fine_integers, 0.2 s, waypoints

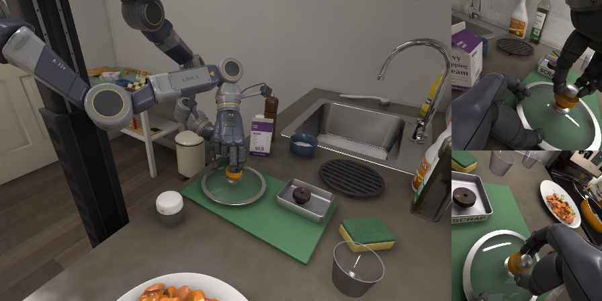R 513 93 85, 0 0 -100, 62 -78 0, 30, tips 15 24 124, 23 70 125, 6 70 125, -10 42 57, -22 41 52. L 460 143 37, 57 -55 -61, -74 -67 -9, 60, tips 19 -10 125, 24 -85 126, 9 -86 124, -9 -40 65, -21 -39 59. Base. Camera 806 -384 461, -48 71 -52, 82 57 2
51266,9320,8538,-29662,-10344,28,3043,1547,2426,12396,2333,6976,12549,632,6962,12509,-996,4189,5746,-2204,4059,5231,45996,14255,3697,23368,-10996,12095,6021,1907,-1042,12467,2357,-8549,12555,853,-8576,12406,-945,-4029,6457,-2088,-3900,5870,0,0,0

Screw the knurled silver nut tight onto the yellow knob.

51309,9230,8468,-27353,-15460,50,3215,1581,2330,12395,2373,7116,12475,631,7019,12536,-996,4089,6346,-2104,3959,5730,46047,14282,3020,23472,-10931,11914,6174,1486,-872,12460,2354,-8570,12555,586,-8603,12484,-950,-4038,6420,-2061,-3891,5868,0,0,0
